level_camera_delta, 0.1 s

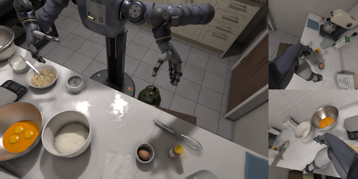R -341 571 565, 84 46 -28, -46 35 -81, 96, tips 15 -12 123, 21 106 124, 4 106 125, -13 107 122, -28 104 102. L 166 484 375, -30 58 -76, -93 -37 9, 82, tips 15 1 124, 21 -96 126, 4 -96 125, -12 -97 122, -28 -98 106. Camera 853, 8 84 54, 100 -10 0

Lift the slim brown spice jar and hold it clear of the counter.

R501498497511506500500 L529539483502488498502t500502500i500499500m500500500r500500500l500500501
